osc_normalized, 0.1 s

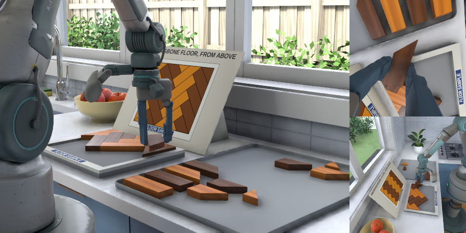R 423 283 66, 0 -1 -100, -93 37 0, 38. Base. Camera -115 -853 379, 47 86 -20, 88 -48 -1

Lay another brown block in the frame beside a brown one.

[-0.078, 0.076, -0.009, -0.009, -0.008, -0.070, 0.23, 0.000, 0.000, 0.000]
